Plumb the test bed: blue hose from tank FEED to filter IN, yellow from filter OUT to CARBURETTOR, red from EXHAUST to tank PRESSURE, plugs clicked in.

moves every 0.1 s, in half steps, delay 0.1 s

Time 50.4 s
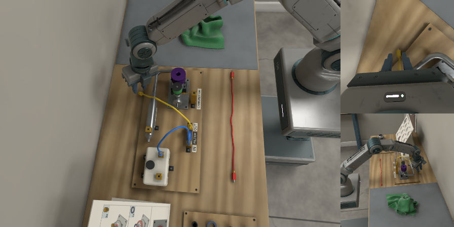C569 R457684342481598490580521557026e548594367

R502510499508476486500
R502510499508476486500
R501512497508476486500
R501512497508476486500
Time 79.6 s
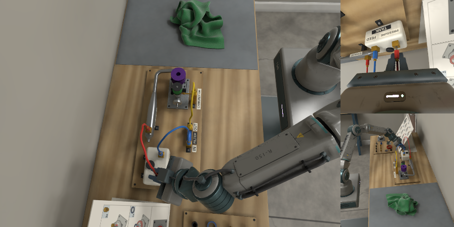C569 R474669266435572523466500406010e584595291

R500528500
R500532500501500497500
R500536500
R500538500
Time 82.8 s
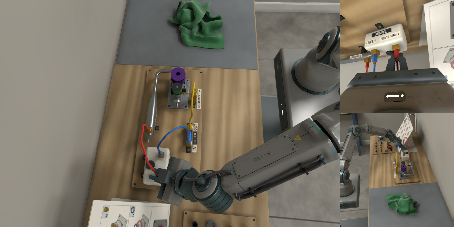C569 R474671266435572524466500406026e584596290

hold
hold
R502498499
R505490497
R512480493
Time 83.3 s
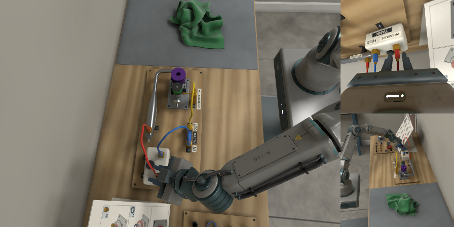C569 R474670266435572524466500406026e584595291

R524466489499500498500
R534450487497500495500
R542430485496500489500
R546416483494500482500
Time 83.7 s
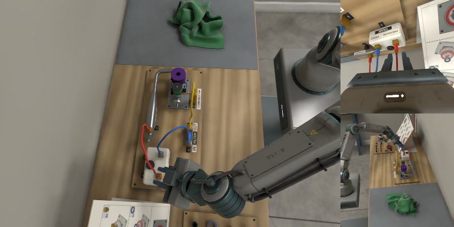C569 R482658262439577522466500406026e588589295

R544406484491500477500
R540402486490500475500
R536408491490500475500
R531422494492500479500
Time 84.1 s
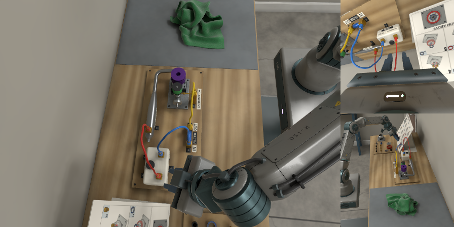C569 R490640260452586517466499406026e588582303

R522446494495500484500
R514466496497500490500
hold
R500494500
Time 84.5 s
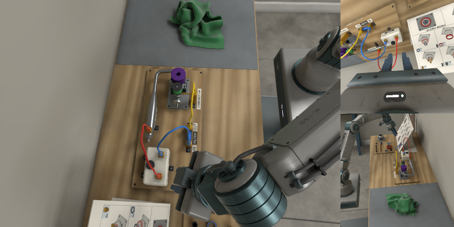C569 R493632259459590514466499406026e587581305

R500500500
hold
hold
hold
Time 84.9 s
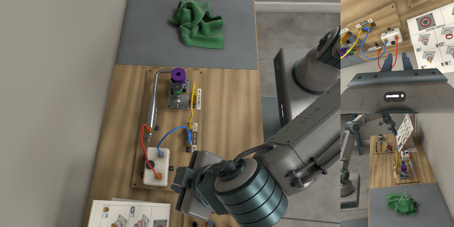C569 R493632259459590514466499406026e587581305

hold
hold
hold
hold
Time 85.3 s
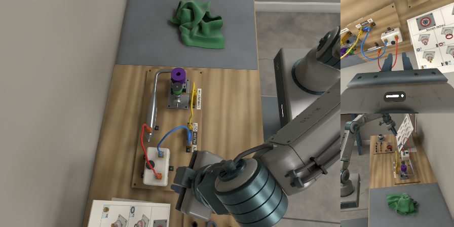C569 R493632259459590514466499406026e587581305

hold
hold
hold
hold
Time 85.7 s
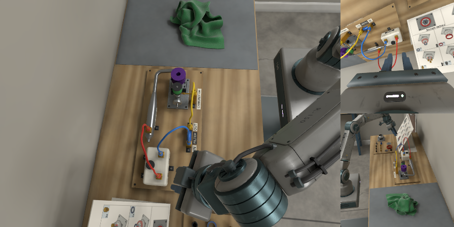C569 R493632259459590514466499406026e587581305

done
